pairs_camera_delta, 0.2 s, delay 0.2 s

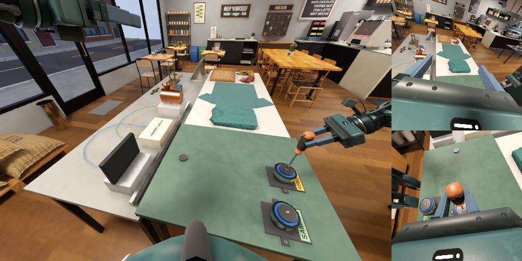R 402 35 488, -77 39 51, 19 -62 76, 32. L -175 -236 292, 47 -41 78, 88 29 -38, 110. Base. Camera 571, 0 -79 -62

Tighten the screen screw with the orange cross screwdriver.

R: position x=-1 y=+4 z=+3 rotation rx=-0.6 ry=+12.8 rz=+10.2 grip=-32 | L: position x=+1 y=-1 z=+1 rotation rx=-0.1 ry=+0.0 rz=+0.0 | base forward=+0 left=+0 turn_left=+0.0
